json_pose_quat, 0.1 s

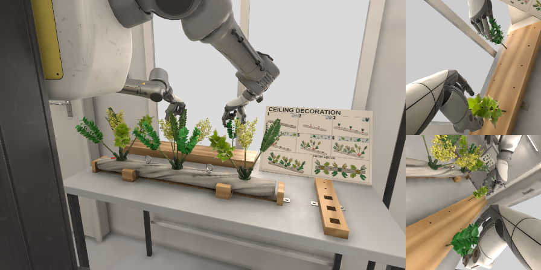R 766 -342 129, 26 1 -97, -3 100 0, 41, tips 12 11 134, 16 88 135, 7 47 79, -11 44 70. L 730 -62 149, 19 24 -95, -79 61 -1, 34, tips 13 -16 134, 16 -85 135, 6 -47 80, -11 -43 71. Base. Camera -355 -355 397, 95 14 -27, 14 -99 0
{"right": {"position": [0.766, -0.342, 0.129], "rotation": [0.131, -0.014, 0.991, 0.003], "gripper": 0.041, "thumb": [0.012, 0.011, 0.134], "index": [0.016, 0.088, 0.135], "middle": [0.007, 0.047, 0.079], "ring": [-0.011, 0.044, 0.070]}, "left": {"position": [0.730, -0.062, 0.149], "rotation": [0.141, -0.437, 0.886, 0.066], "gripper": 0.034, "thumb": [0.013, -0.016, 0.134], "index": [0.016, -0.085, 0.135], "middle": [0.006, -0.047, 0.080], "ring": [-0.011, -0.043, 0.071]}, "base": [0.000, 0.000, 0.000]}

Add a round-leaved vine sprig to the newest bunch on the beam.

{"right": {"position": [0.765, -0.342, 0.138], "gripper": 0.025, "thumb": [0.012, 0.019, 0.134], "index": [0.017, 0.080, 0.135], "middle": [0.007, 0.047, 0.075], "ring": [-0.011, 0.044, 0.067]}, "left": {"ring": [-0.011, -0.043, 0.070]}}
